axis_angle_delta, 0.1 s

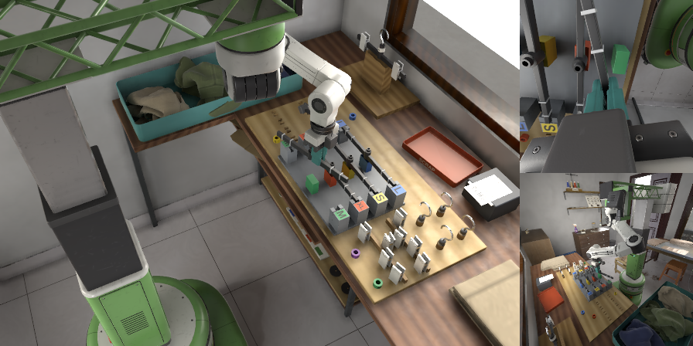R 557 47 135, -3 -1 -100, -95 -31 3, 9. Base. Camera -27 -802 1223, 28 60 -75, 90 -44 -2

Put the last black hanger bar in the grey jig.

position: -1.4 -2.5 -1.1; rotation: 0.00 -0.10 -1.00 10.0; gripper: 0.0
base: 0.0 0.0 0.0
